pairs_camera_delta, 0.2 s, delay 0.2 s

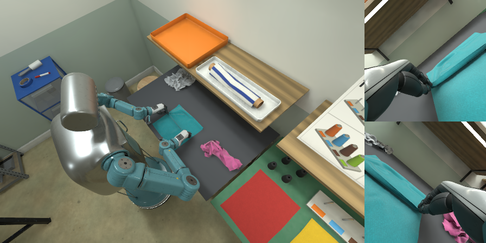R 38 100 1154, 42 16 90, 66 -73 -18, 0, tips 15 45 125, 23 50 126, 6 47 125. L -116 -69 1274, 49 26 83, -67 73 17, 0, tips 14 -46 123, 22 -50 126, 4 -42 122. Base. Camera 1073, -13 -49 -86

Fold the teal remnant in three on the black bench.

R: position x=+0 y=+0 z=+0 grip=+14 thumb thumb_x=+0 thumb_y=-16 thumb_z=+0 index index_x=-2 index_y=+11 index_z=-1 middle middle_x=-2 middle_y=+14 middle_z=+1 | L: position x=+0 y=+0 z=+0 grip=+14 thumb thumb_x=+1 thumb_y=+16 thumb_z=+1 index index_x=-1 index_y=-11 index_z=-1 middle middle_x=-1 middle_y=-17 middle_z=+2 | base forward=+0 left=+0 turn_left=+0.0
